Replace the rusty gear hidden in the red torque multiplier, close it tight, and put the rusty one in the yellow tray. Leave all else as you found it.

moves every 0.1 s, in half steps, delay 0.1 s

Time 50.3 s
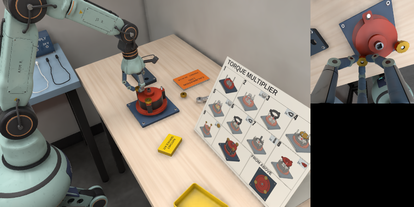C538 R455673496500600500465500406021t500481646i516510646m483509646e396560455

R498498501500382500500t500520489i474484482m527486482
R500500500500382500500t500521488i473483480m528485480
R500498500500380500500
R500498500498382501500i473483481m528485481
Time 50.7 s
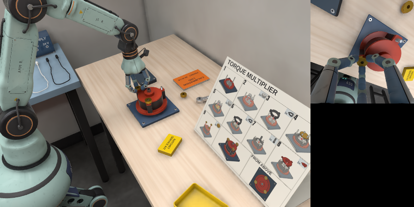C538 R455673496500600500552500414021t500482646i515510646m484509646e396560455

R500498500497382499500
R500498500499384498500
R500498500500384500500
R500498500498380501500
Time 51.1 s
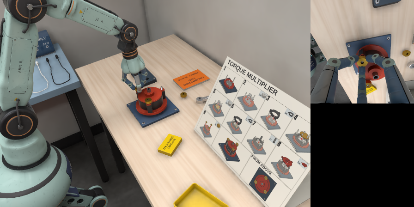C538 R455673496501600500599499486021t500482645i515510646m484509646e396560455

R500498500498380501500
R500498500500380500500
R500498500500384500500
R500498500497382499500
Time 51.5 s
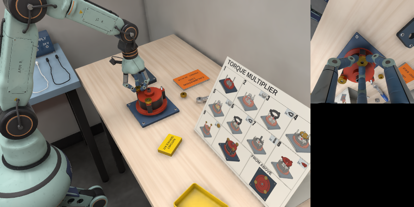C538 R455673496500600500572500569021t500482645i515510646m484509646e396560455

R500498500497380499500
R500498500500382500500
R500498500500382500500m529486481
R500498500499380498500
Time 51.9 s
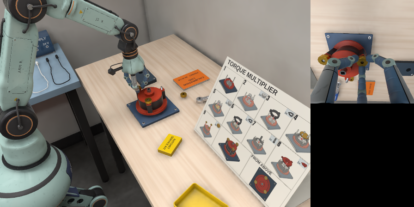C538 R455673496500600500492500600021t500482645i515510646m484509646e396560455

R500498500499382498500
R500498500497382499500
R500498500497380499500
R500498500500380500500
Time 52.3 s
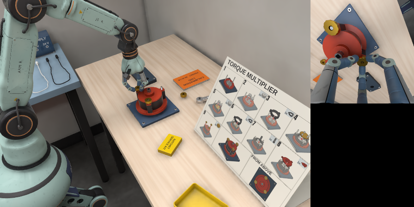C538 R455673496500600500417500556021t500482645i516509646m484509646e396560455

R500498500500380500500
R500498500499390498500t500516492i479487487m522489487
R500498500499430498500t500505498i492495497m508496497
R500498500500482500500t500499500i501500500m499500500
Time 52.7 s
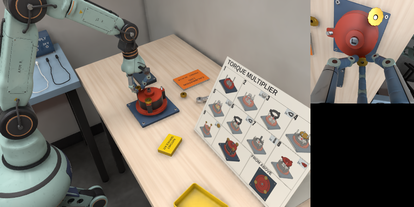C538 R455673496500600500404500473021t500482645i516509646m484509646e396560455

R498498501500546500500t500497500i503501500m498501500
R498498501500596500500t500496499i503502499m497502499
R498496501502616499500
R500498500503618501500m498501500
